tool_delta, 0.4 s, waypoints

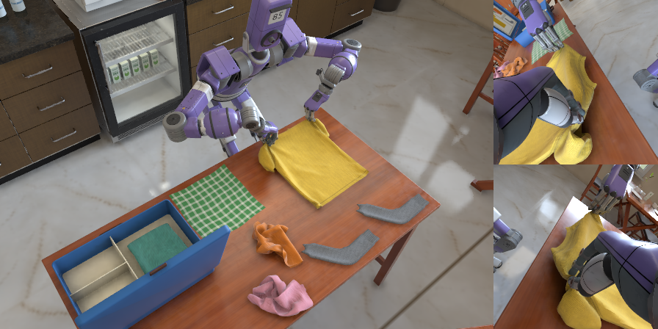R 125 1405 1310, -3 100 -2, 85 4 53, 0, tips 16 43 122, 21 57 124, 4 55 124, -13 54 122. L 333 1404 1467, 2 100 2, 74 -3 67, 0, tips 14 -41 125, 21 -48 125, 3 -52 126, -13 -47 122. Base. Camera 1486, 3 77 64, 100 -3 0

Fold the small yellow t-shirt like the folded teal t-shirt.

R512500540502499499501t501503499i500497499m500501500 L512500540498500502501t502486495i499508496m501505498r500500500 B500500500
